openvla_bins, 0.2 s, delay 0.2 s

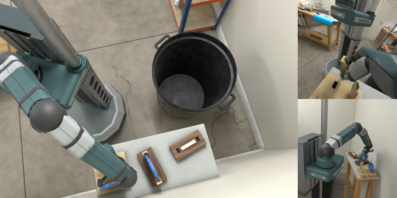R -214 256 971, -44 36 83, -28 -93 25, 11, tips 15 28 124, 15 64 125, 7 44 71. Base. Camera 1994, -1 -26 -97

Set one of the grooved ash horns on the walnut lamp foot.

129 119 129 128 127 123 19 128 128 128 128 128 128 128 128 128 128 128 128
